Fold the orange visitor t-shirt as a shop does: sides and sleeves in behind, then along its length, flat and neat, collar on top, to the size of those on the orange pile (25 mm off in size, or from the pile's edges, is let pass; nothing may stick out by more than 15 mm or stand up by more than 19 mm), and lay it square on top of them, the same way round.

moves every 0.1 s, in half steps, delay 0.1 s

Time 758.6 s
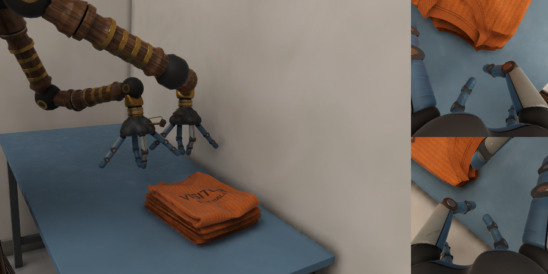C517 R489638645507596473454528584030t500475679i646500657m500525679r355500658e475545563 L449639604518596479539473412030t500525679i646500657m500475679r355500659e343595658

hold
hold
R503486497502502501500t500503500m500496500 L485494488502504501500
R506474496t500505500m500494500 L472486477504508501500
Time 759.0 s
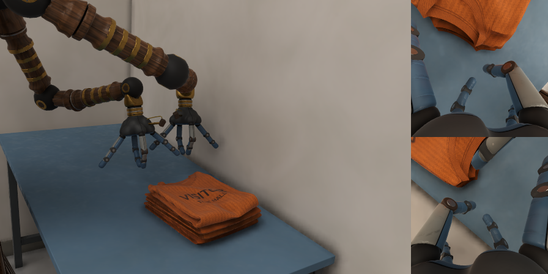C517 R489638645507596473454528585030t500475679i646500657m500525679r355500658e476545562 L449639604518596478539472412030t500525679i646500657m500475679r355500659e342595658

R509470493503502499500t500505500m500494500 L468484473504510501500e500498504
R511472489504504500500t500505500m500494499 L469484475501510503500e503498508
R511474487t500505500m500494499 L472484479501508503500e505498504
R513478483502500501500t500505500m500494500 L473486481501508503500
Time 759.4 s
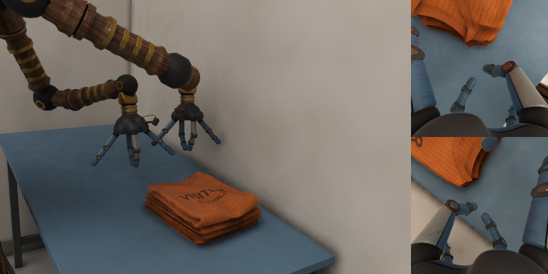C517 R491632644507597475456526586018t500481679i646500657m500518679r355500658e478544559 L443636599516596478533474409030t500525679i646500657m500475679r355500659e341596658

R516482480504500501500t500505500m500495500 L477488483501508503500
R517486477504500501500t500505500m500495500 L480488486502508505500
R520486469504498501500t500505500m500494500e517492468 L480488486502508505500
R526486461504498501500t500505500m500494500e520492458 L482488487501506503500
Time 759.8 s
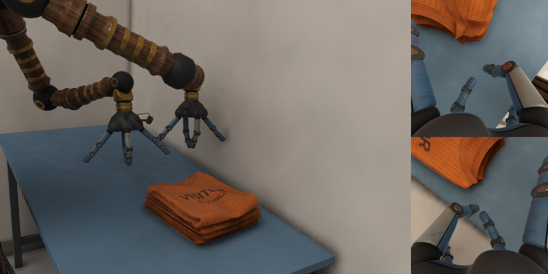C517 R495628640506597477456523587005t500487679i646500657m500512679r355500658e481543553 L438633596512597479528476407030t500525679i646500657m500475679r355500659e342595658

R530486454506498502500t500504500m500497499e519498450 L483488487501506503500
R532488450506496502500t500508496i498500501m500488493r501500500e517500444 L485488490500508504500
R534490444505496504500t500518488i495500504m500473481r504500503e515500444 L486488491502508505500
R535492443503496503500t500513492i493500506m500480488r511500509e513500443 L486488492502508505500
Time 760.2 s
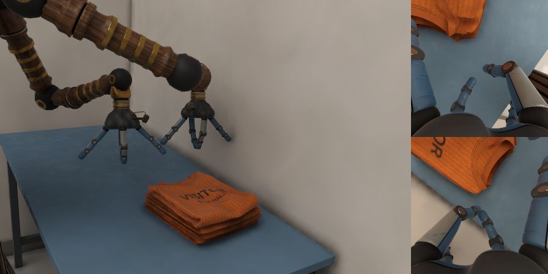C517 R502626629505598482453518586000t500493679i644500659m500507679r357500661e487542537 L434631593508597479523478405030t500525679i646500657m500475679r355500659e344594659

R535492443504496501500t500506497i492500506m500490495r512500509e511500442 L488490493500506504500
R534494444506496502500t500501499i492500506m500496498r507500505e509498442 L489492496501506503500
R532496444506496502500i492500506r500501500 L491494495501504503500
R528496442504494501500t500502498i492500505m500496497r496500497 L493494495499504502500
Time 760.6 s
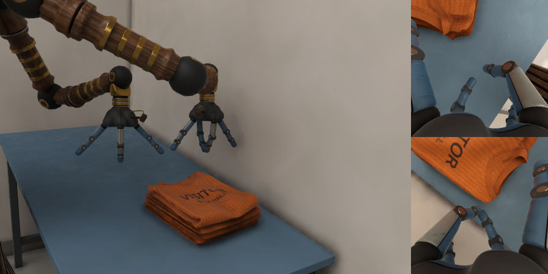C517 R510625618504599486450514586000t500492679i636500665m500507679r370500670e489542525 L432629592505598480519479404030t500525679i646500657m500475679r355500659e346594659

R523498438504494501500i495500503r495500496 L494496498
R521500433504496501500i498500501r496500497 L496496500
R519502428504496501500t500502498i501500499r499500499
R516502425506494502500i502500499r501500501e495500428 L494498498500502500500
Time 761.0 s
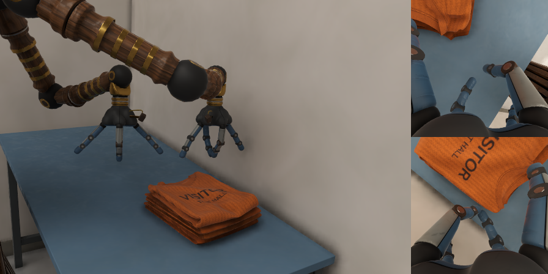C517 R516625604504599489447511584000t500491679i629500670m500507679r365500667e489543510 L431628591504598480517479404030t500525679i646500657m500475679r355500659e346594659

R514502424506494502500r501500501
R515502422504494501500m500497498 L496496500
R511502425504494501500r497500498
R510502429504494501500 L496498500500502500500
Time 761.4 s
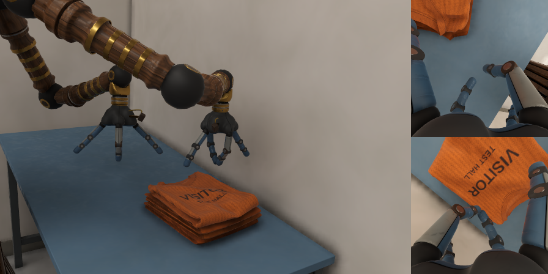C517 R520626587503600494443507582000t500491678i631500669m500507678r365500667e487544492 L431628590504598480516479404030t500525679i646500657m500475679r355500659e346594660

R510502433504496501500
R511504438502496501500e485494449
R511504444502496501500 L497498501
R510504450501496503500
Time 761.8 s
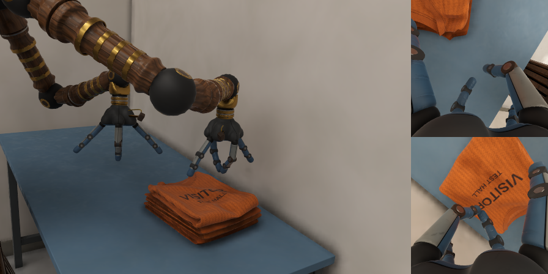C517 R523627572502600497439504579000t500491678i631500669m500507678r364500666e482544477 L430627590503598480516479403030t500525679i646500657m500475679r355500659e347594660

R511504455 L496498499500502500500
R510504457502498501500
R509506459502496501500 L496498500
R509508459t500502499
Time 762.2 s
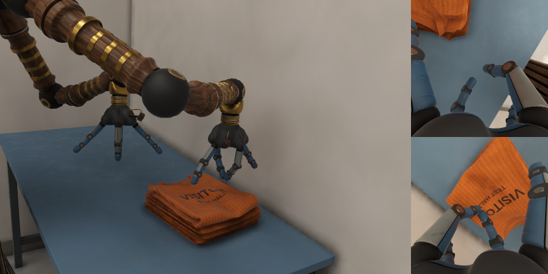C517 R526628561501600499437502578000t500491678i631500669m500507678r364500666e479544469 L430627590503598480515479403030t500525679i646500657m500475679r355500659e347593660

R508508462499498502500
R506508466501498503500 L497498501
R508508469502498501500
R508508469e495496485
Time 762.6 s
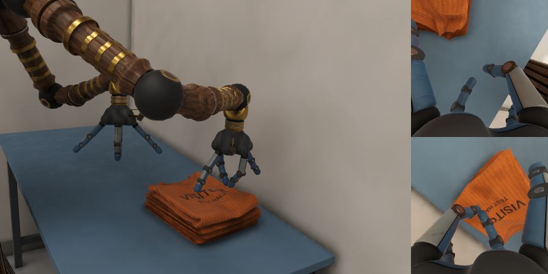C517 R528631552500600500435500576000t500491678i631500669m500507678r364500666e476544464 L430627590503598480515479403030t500525679i646500657m500475679r355500659e347593660

R506510472500498500500
R506508479
R501504487
hold
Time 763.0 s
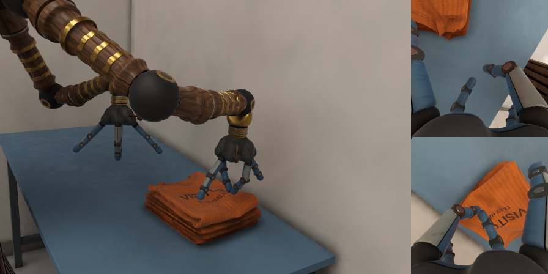C517 R531633546499600500434499576000t500491678i631500669m500507678r364500666e474544460 L430627590503598480515479403030t500525679i646500657m500475679r355500659e347594660

hold
hold
hold
hold
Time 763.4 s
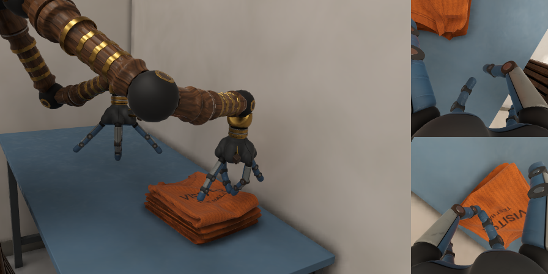C517 R530633546499600500435500576000t500491678i631500669m500507678r364500666e474544460 L430627590503598480515479403030t500525679i646500657m500475679r355500659e347594660

R497498501
R497496503
R497496503
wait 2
Ri490500506r497500497
Rt500503499m500496498r504500503
Rr502500502
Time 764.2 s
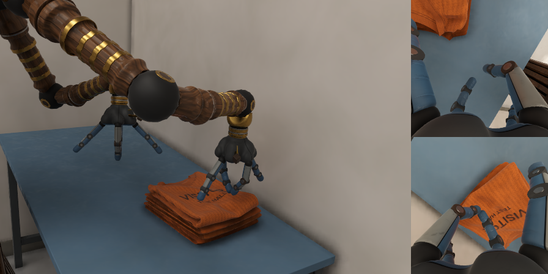C517 R530633546500600500435500576000t500491678i629500670m500507678r364500666e474544460 L430627590503598480515479403030t500525679i646500657m500475679r355500659e347594660

Rt500504499i495500502m500495498
R497498501r500500499
Ri497500501r499500499
Ri496500501r497500498
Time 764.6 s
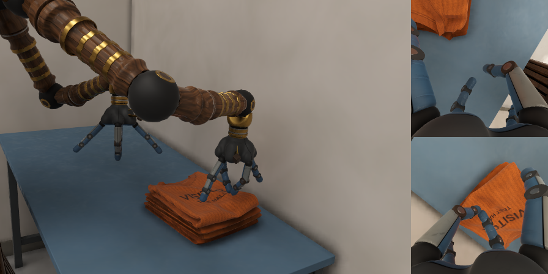C517 R530633546500600500435500576000t500492679i619500675m500508679r369500670e474544460 L430627590503598480515479403030t500525679i646500657m500475679r355500659e347594660

Rt500504498i495500501m500494497
Ri495500501r496500497
Ri494500501r500500499
Ri494500501r502500501
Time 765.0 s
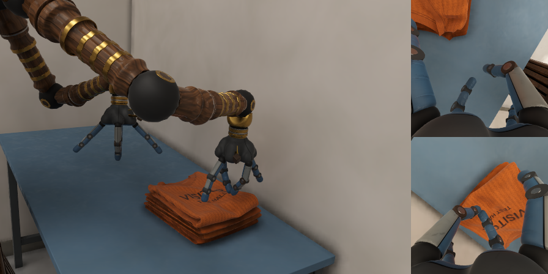C517 R530633546499600500435500576000t500492679i613500677m500507679r367500669e474544460 L430627590503598480515479403030t500525679i646500657m500475679r355500659e347594660

Ri494500501r506500504
Ri493500501r509500505
R496500500i493500501r507500504
R496504500i493500501r504500502
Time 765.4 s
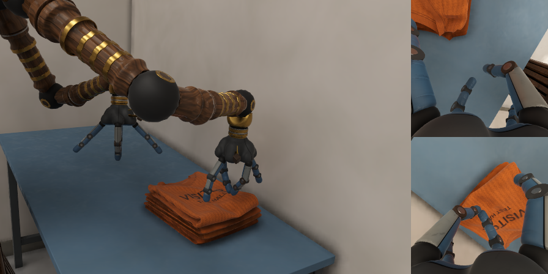C517 R530633546499600500435500576000t500492679i605500678m500507679r373500672e474544460 L430627590503598480515479403030t500525679i646500657m500475679r355500659e347594660

R496506500501498498500i494500500r504500502
R496506500
R496506500r504500501
R497504501r503500501
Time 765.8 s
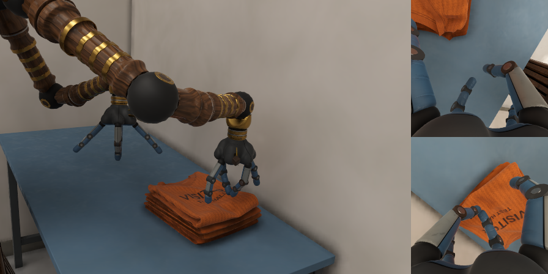C517 R530635546500600500434500575000t500492679i597500679m500507679r379500675e473545460 L430627590503598480515479403030t500525679i646500657m500475679r355500659e347594660

R497504501r504500501
R495506502r505500501
Rr505500501
Rr505500501
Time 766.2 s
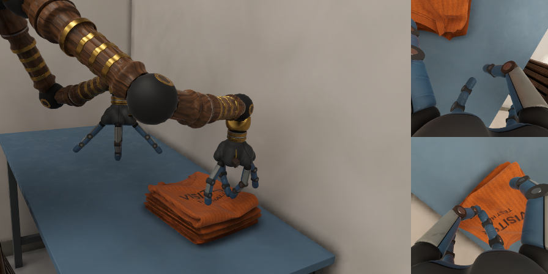C517 R530637546500600500434500575000t500492679i597500679m500507679r386500677e473546461 L430627590503598480515479403030t500525679i646500657m500475679r355500659e347594660

Rr506500501
Rr506500501
R498498499r506500501
R498506499r506500501
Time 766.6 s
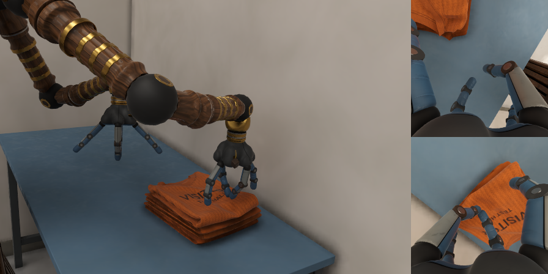C517 R530637546500600500434500575000t500492679i597500679m500507679r392500678e473546461 L430627590503598480515479403030t500525679i646500657m500475679r355500659e347594660

R497516501r506500501
R497518503r506500500
R497516501498502499500r505500500
R496516499
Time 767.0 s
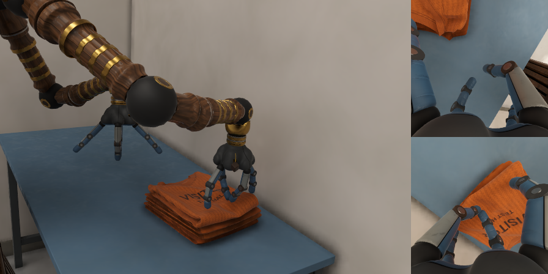C517 R530640547500600500434500575000t500492679i597500679m500507679r400500679e473547461 L430627590503598480515479403030t500525679i646500657m500475679r355500659e347594660

R496514500
R497514501
R497514501
R496512500
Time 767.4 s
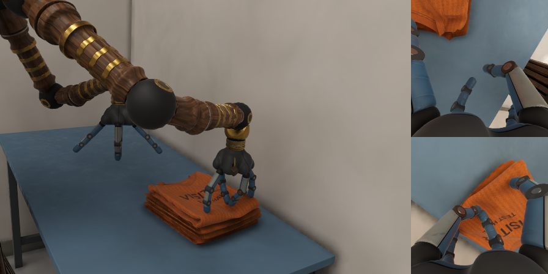C517 R530644546500600500435500576000t500492679i597500679m500507679r403500679e472549463 L430627590503598480515479403030t500525679i646500657m500475679r355500659e347594660

R496510499
R498510499
R498510499
R497508501
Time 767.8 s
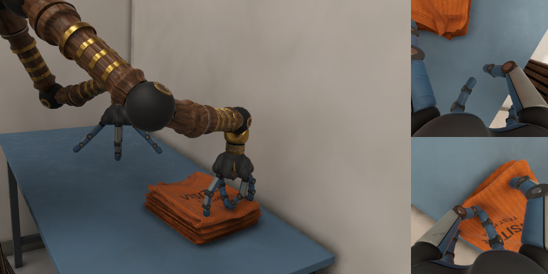C517 R530647546500600500435500576000t500492679i597500679m500507679r403500679e472551463 L430627590503598480515479403030t500525679i646500657m500475679r355500659e347594660

R497508501
R498508499
R498506499
hold
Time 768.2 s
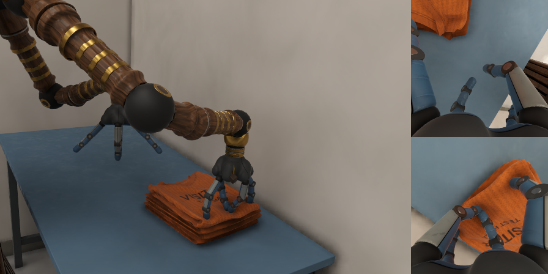C517 R530649546500600500435500576000t500492679i597500679m500507679r402500679e472552464 L430627590503598480515479403030t500525679i646500657m500475679r355500659e347594660

R496500500
hold
hold
hold
